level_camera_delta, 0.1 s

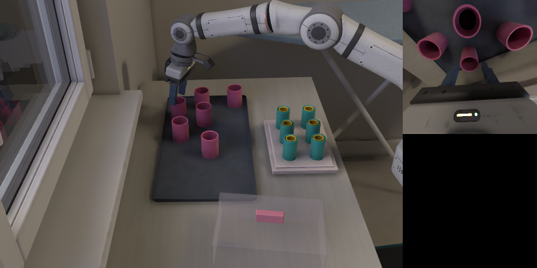R -99 737 1267, -16 98 7, -38 0 -93, 56. Camera 821, -2 57 82, 100 4 0

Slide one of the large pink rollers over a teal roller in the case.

R501519501
